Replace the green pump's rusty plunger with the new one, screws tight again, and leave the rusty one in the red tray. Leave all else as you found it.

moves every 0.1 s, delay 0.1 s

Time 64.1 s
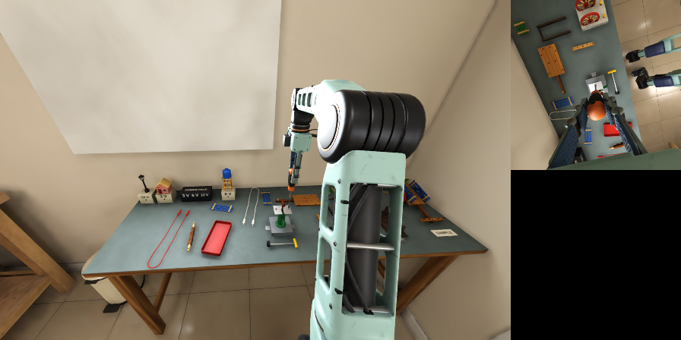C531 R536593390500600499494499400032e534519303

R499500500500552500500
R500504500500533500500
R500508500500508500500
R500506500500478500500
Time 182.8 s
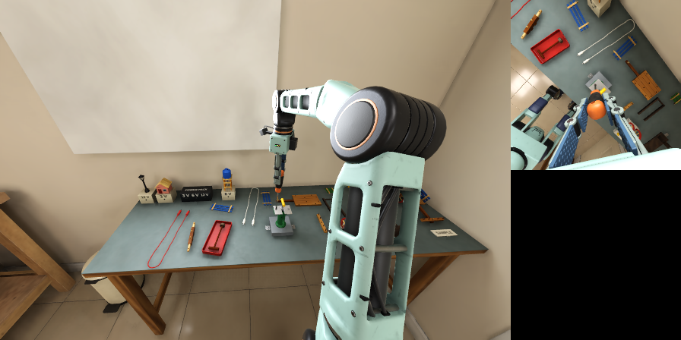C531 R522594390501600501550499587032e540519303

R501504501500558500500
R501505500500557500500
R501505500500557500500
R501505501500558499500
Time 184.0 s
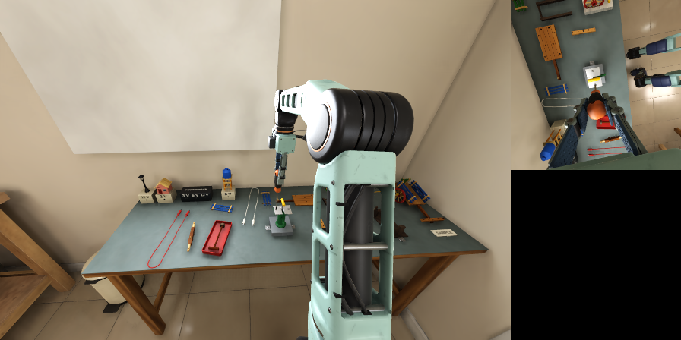C531 R522594390499600499504499400032e530518303

R500505500499557500500
R500505500499554500500
R500505500499534500500
R500505500499512500500
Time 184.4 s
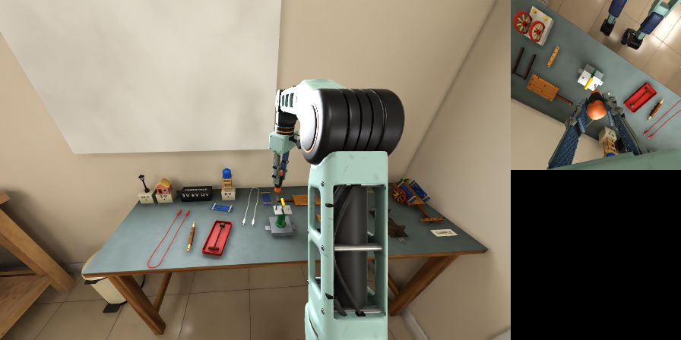C531 R523594390498600500433498426032e527518302

hold
hold
R500500500500501499500
R500496500500497499500
R500495500500477500500
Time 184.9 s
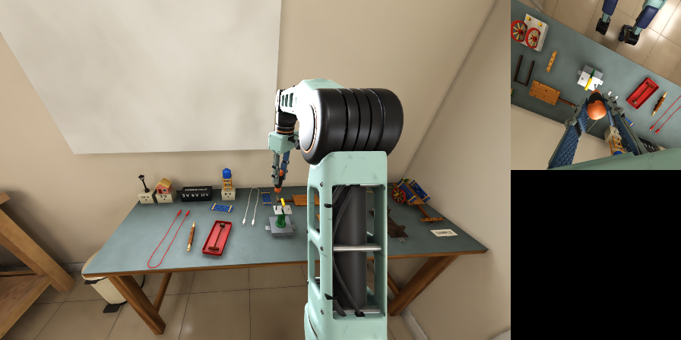C531 R522594389498600500429499429032e527518302

R501496500500456500500
R500499500500446499500
R500500500500444499500
R500500500500444500500e509501502
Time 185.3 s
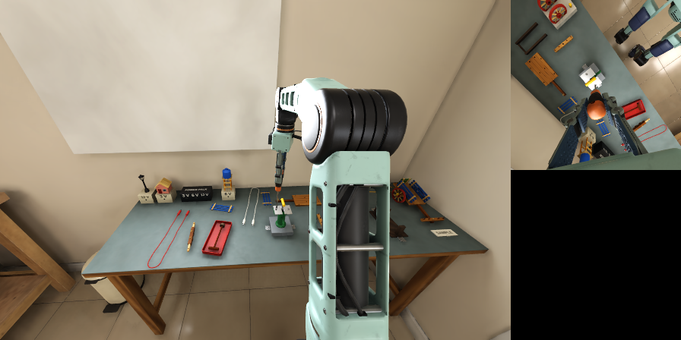C531 R523592389499600499478499403032e528518302

R500500500500444500500
R501500500500444500500
R499500500500444500500
R500500500500444499500
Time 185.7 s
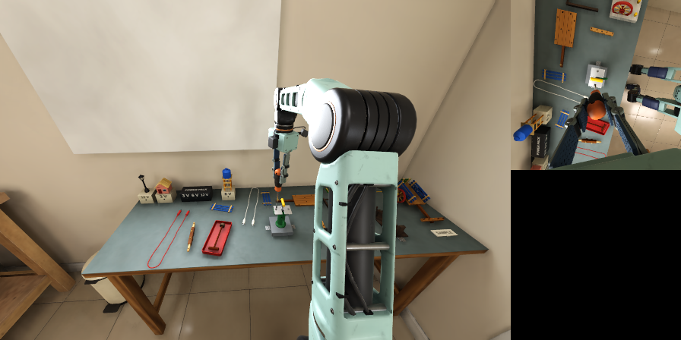C531 R523592389500600498559499419032e532518303

R500499500500444499500
R500499500500444500500
R501500500500444500500
R500500500500444500500e510501499
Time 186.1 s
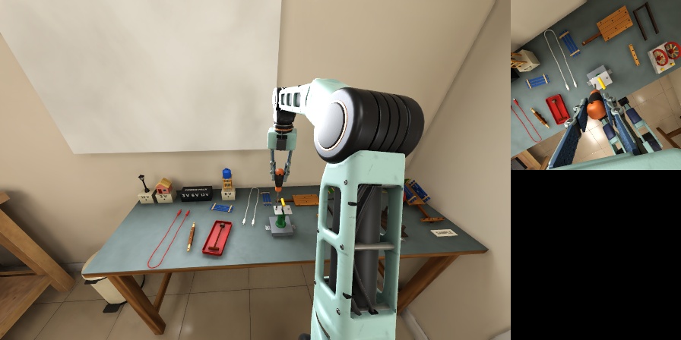C531 R523592389501600499600498492032e534518303

R499500500500443499500
R500500500500444499500
R500500500500444500500
R500500500500444500500
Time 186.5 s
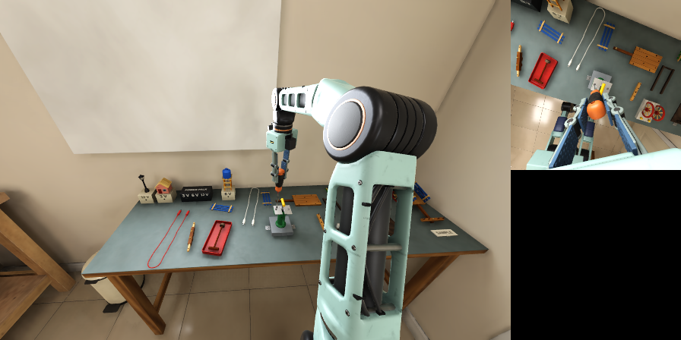C531 R523592389502600500571498570032e538519303

R500500500500444500500
R500500500500445499500e512502500
R500500500501444499500
R500500500500444500500
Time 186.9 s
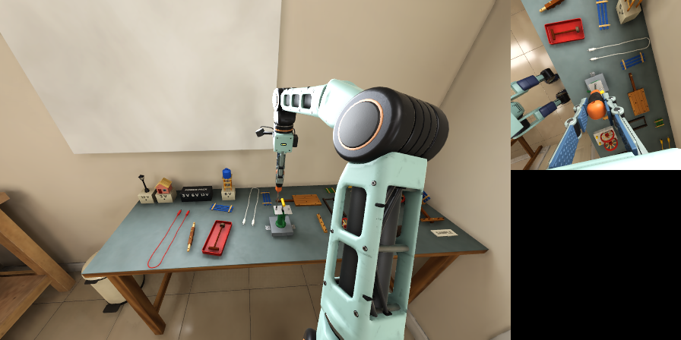C531 R523592389501600501494499600032e542519303

R500501500500448500500
R500505500500468500500
R500507499500492500500
R499507500500522500500
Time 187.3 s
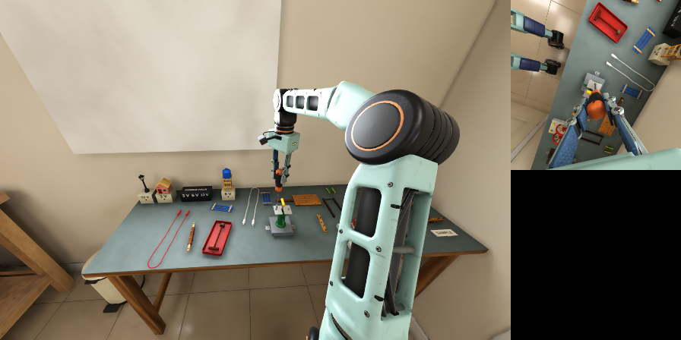C531 R523593390500600502431499572032e546520304

R500507501499545501500
R500507501499555501500
R500508500500557501500
R500508500500558501500
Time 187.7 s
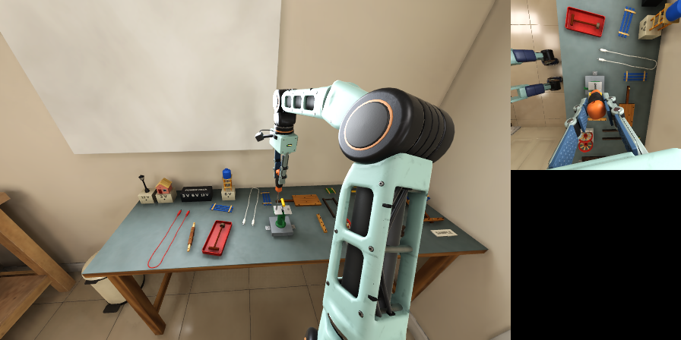C531 R523593390501600502477499597032e543519303

R500508501500558501500
R500508502499558501500e494501502
R500508502500558500500e494501502
R500508501500558500500
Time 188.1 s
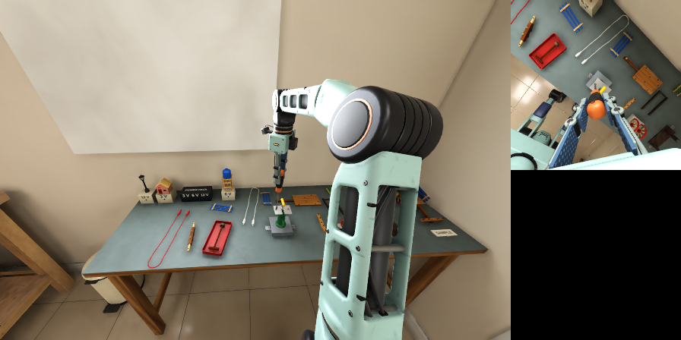C531 R523593390502600500559499581032e539519303

R501508501500558500500
R501508501500558500500
R501508501500557500500
R501508501500557500500
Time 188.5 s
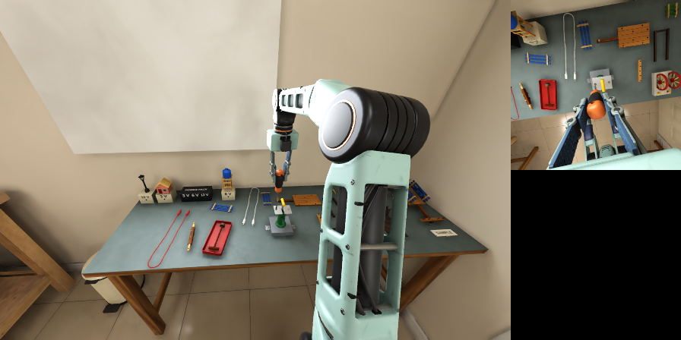C531 R522593389501600499600499508032e535519304

R501508501500558500500
R501508501500558499500
R500508501499558499500
R501508501499558500500
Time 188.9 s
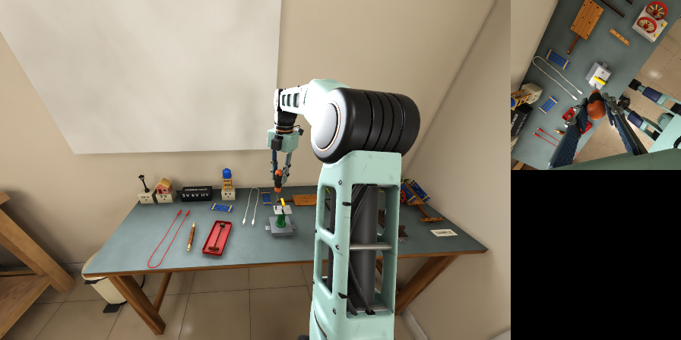C531 R522593390500600499571499430032e532518303

R501508501499558500500
R501508500499557499500e496499499
R500508500499558499500
R501508500499558500500
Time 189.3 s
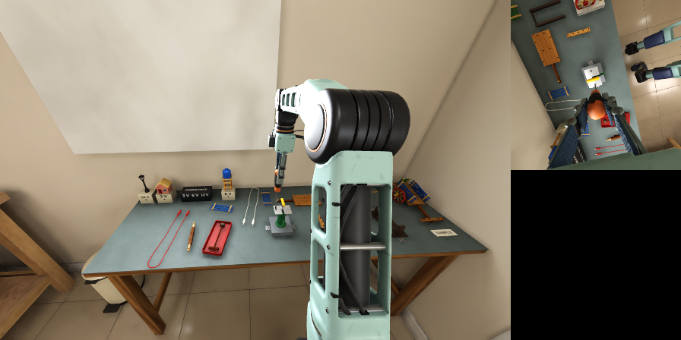C531 R522593390499600499494499400032e529518303

R501508501499554500500
R500508501499534499500
hold
hold
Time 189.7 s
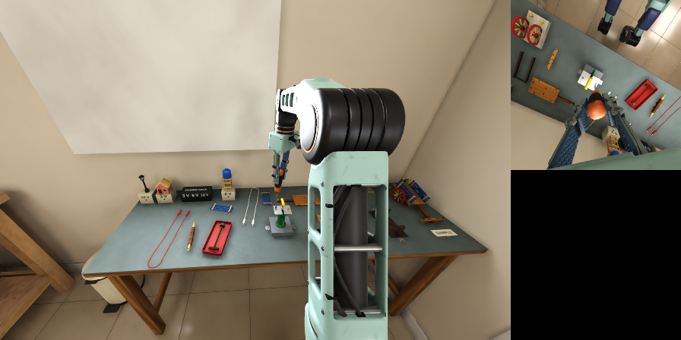C531 R522593390498600500430499428032e527518302

hold
R501503500
R501499500499497500500
R501498500500477499500
